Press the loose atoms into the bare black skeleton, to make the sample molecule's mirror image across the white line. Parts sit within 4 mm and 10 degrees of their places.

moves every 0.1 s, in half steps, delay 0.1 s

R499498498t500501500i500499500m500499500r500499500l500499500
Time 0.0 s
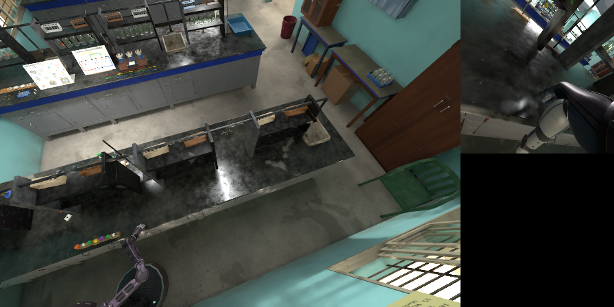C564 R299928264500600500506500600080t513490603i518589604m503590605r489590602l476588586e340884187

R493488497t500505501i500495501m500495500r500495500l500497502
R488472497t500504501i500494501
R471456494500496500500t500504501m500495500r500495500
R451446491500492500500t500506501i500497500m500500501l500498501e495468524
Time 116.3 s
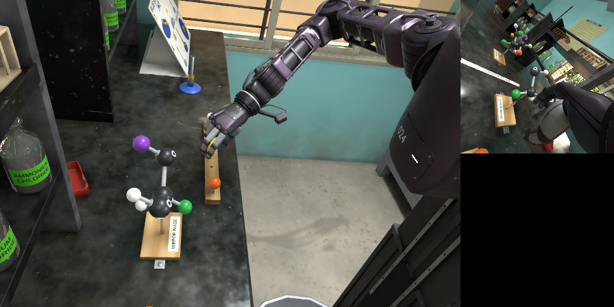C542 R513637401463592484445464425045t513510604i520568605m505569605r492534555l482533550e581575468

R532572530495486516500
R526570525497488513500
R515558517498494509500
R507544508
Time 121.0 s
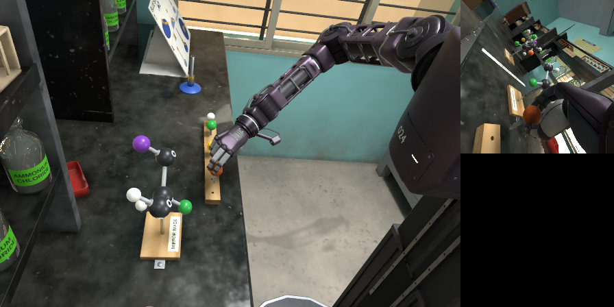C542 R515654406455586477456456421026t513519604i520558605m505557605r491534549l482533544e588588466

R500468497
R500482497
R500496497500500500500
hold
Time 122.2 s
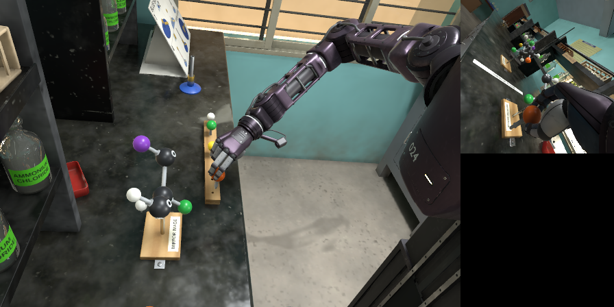C542 R515647390455586476457456421026t513519604i520558605m505557605r492536547l482535543e588583455

B493564500
B494560501
B494552501
B496541501
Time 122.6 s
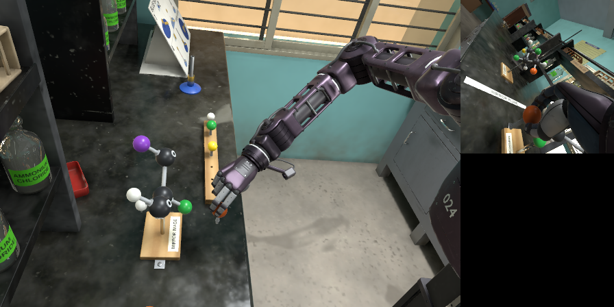C542 R517647364455586476457456421026t513519604i520558605m505557605r492536547l482535543e590583430

B497528500
B499514500
hold
hold
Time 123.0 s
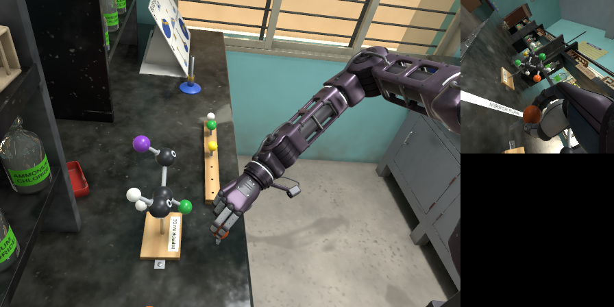C542 R517647354455586476457456421026t513519604i520558605m505557605r492536547l482535543e590583417

hold
hold
hold
hold
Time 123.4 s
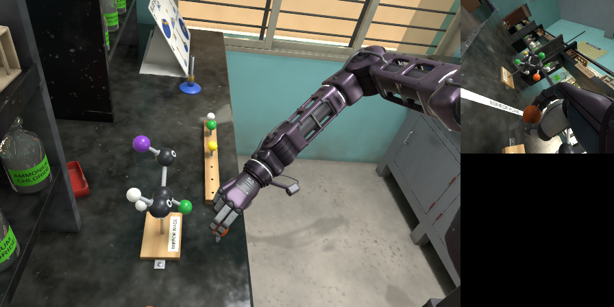C542 R517647355455586476457456421026t513519604i520558605m505557605r492536547l482535543e590583417

hold
hold
hold
hold
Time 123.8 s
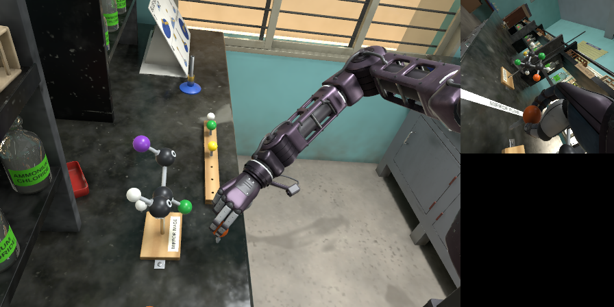C542 R517647355455586476457456421026t513519604i520558605m505557605r492536547l482535543e590583417

R503496492508502503500
R506494489517504508500
R511494483527506514500
R510494480535508517500
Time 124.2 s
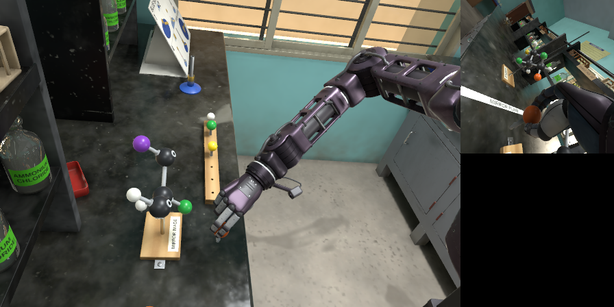C542 R518646354452586483457460419026t513519604i520558605m505557605r492536547l482535543e591584417

R510496475541510519500
R505498471547512522500
R502498468550512524500
R499500469550512524500
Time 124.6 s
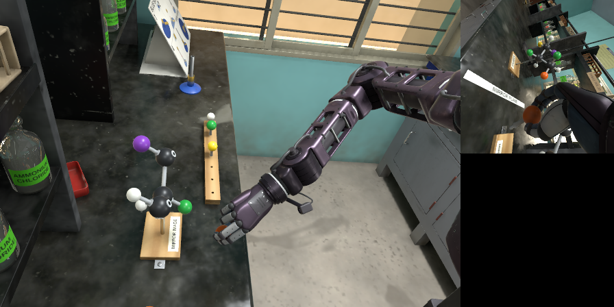C542 R519646350440580511455478413026t513519604i520558605m505557605r492536547l482535543e594590415

R496502469550512524500
R494506469550512524500
R489506469550512524500e475568445
R486508469548512523500
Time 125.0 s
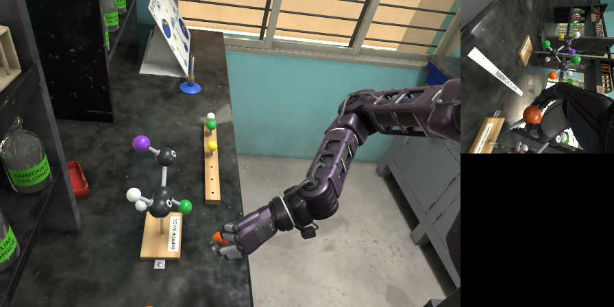C542 R518646346431560540450500413026t513519604i520558605m505557605r492536547l482535543e592603407

R481508470550512524500
R478510470550512524500
R472510470550512524500e488562422
R470512471548512523500e501562414
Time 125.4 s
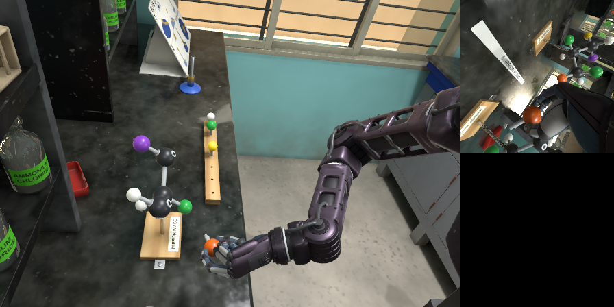C542 R514646341427531561442519421026t513519604i520558605m505557605r492536547l482535543e587616394

R468512472548512523500e511558412
R467512474547512522500e513548413
R467512477542510521500e508538422
R471510482535508517500e504526437
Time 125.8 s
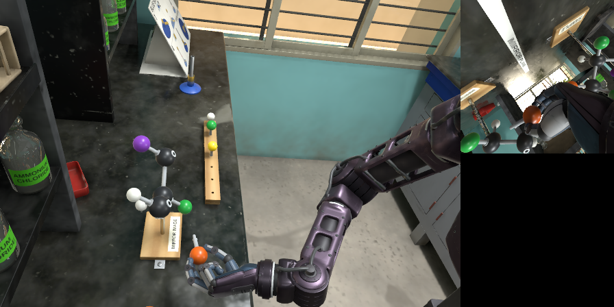C542 R508647337430502571433532433026t513519604i520558605m505557605r492536547l482535543e587627377

R476508489528506512500e502516453
R482506491521504509500m500495498e499510466
R489504494e499506482
hold
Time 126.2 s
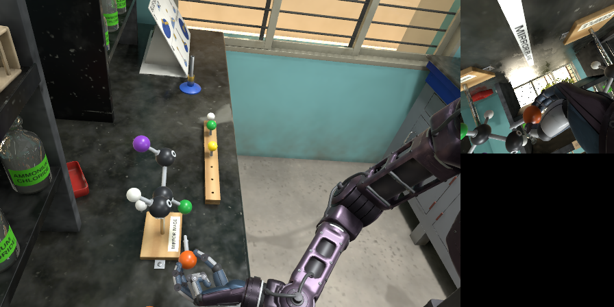C542 R503648334435479573426538445026t513519604i520558605m505557605r492536547l482535543e588631366

hold
hold
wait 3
R492500494509502505500e500504484
R483504492517504508500e498506468
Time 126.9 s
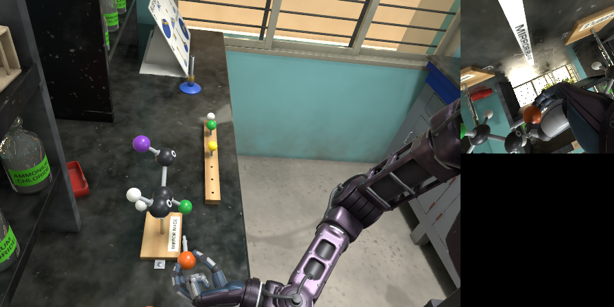C542 R503648334435479573426538444026t513519604i520558605m505557605r492536547l482535543e588632365

R473506489526506513500e485506458
R467508490532506515500
R459506491538508517500
R455506495539508518500
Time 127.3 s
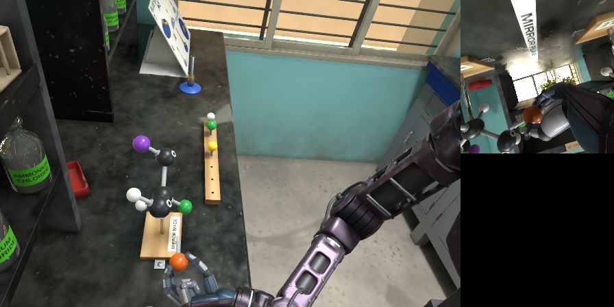C542 R498649333439463570421540453026t513519604i520558605m505557605r492536547l482535543e585633358

R456500501535508517500
R464496507526506513500
R476490511515504507500
R486488514
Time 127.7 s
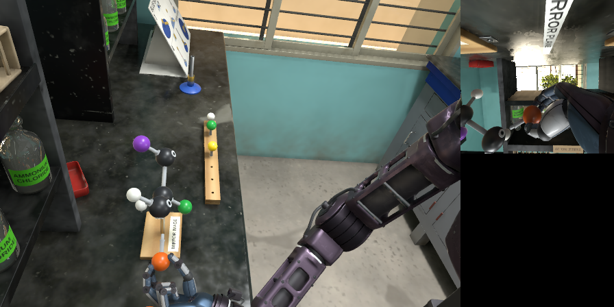C542 R490648333449441562414540467026t513519604i520558605m505557605r492536547l482535543e575630350

R494492511
hold
hold
R501498498
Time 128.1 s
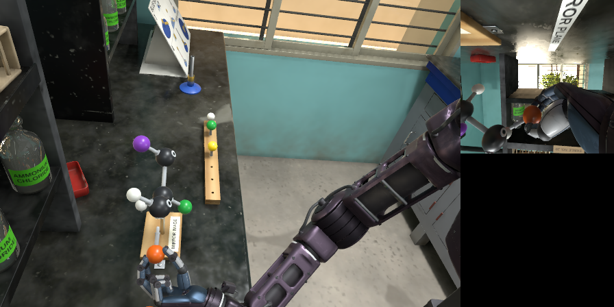C542 R488647335450439561414540469026t513519604i520558605m505557605r492536547l482535543e574630351

hold
hold
hold
hold
R502498507503500500500t501516496i499491498m500494499
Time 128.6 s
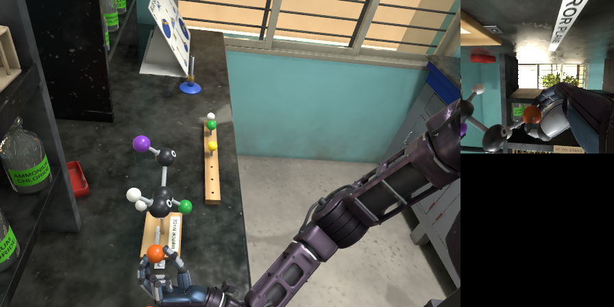C542 R488647335449439561414540469026t513519604i520558605m505557605r492536547l482535543e574630351

R502494514506498499500t501517496i499490498m500493499
R502494517t502518495
R501492511m500493498
R501492508
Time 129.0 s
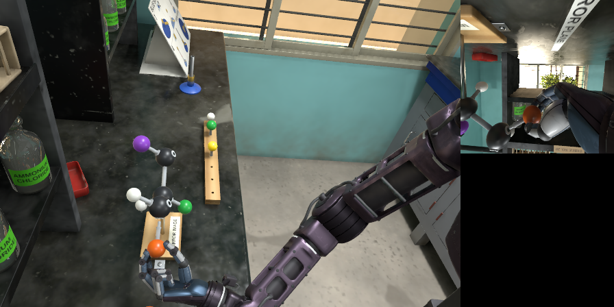C542 R488646338449438559414541469026t513520604i521559606m505557606r492536547l482535543e575630354

R499492507
R499494507
R499494507
R499492507
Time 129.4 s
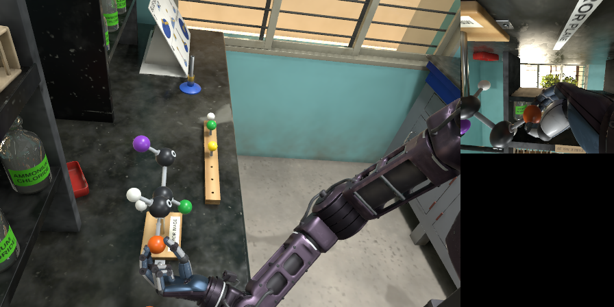C542 R488645339448438559414541469025t513520604i521559606m505558606r492536547l482535543e575629356

R499492507
hold
hold
Rt502516496i498488497m500492497
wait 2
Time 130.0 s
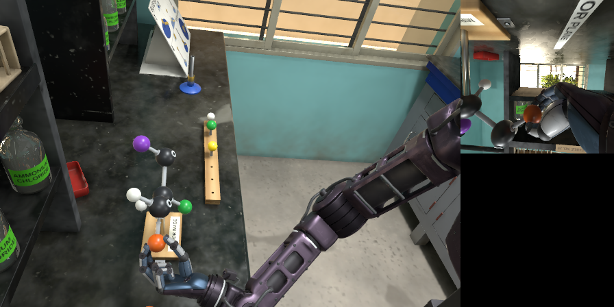C542 R488644339448438559415541469025t513520604i521559606m505558606r492536547l482535543e575629357

R502494507t503524492i497484495m499488495
R504492511t504529489i497482494m499486494
R503490515
R502488517t504529489i498481494
R501488518m501486495
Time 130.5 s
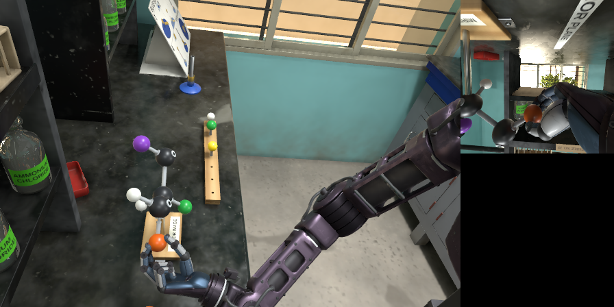C542 R489644340448438559415542468024t513522604i520560605m504557605r492536547l482535543e576630359

R501488518
R499488520
R500490516
hold
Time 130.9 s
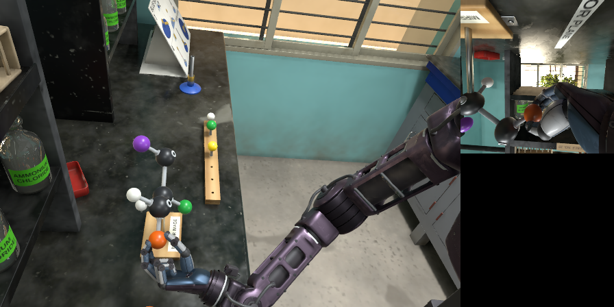C542 R489643341448438558415542468024t513522604i520560606m505558605r492536547l482535543e577629360

hold
hold
R497494510t502522492i498483495m500487495
R496496505t502519494i498485496m500489496
R497500500t502517495i498486496m500490497
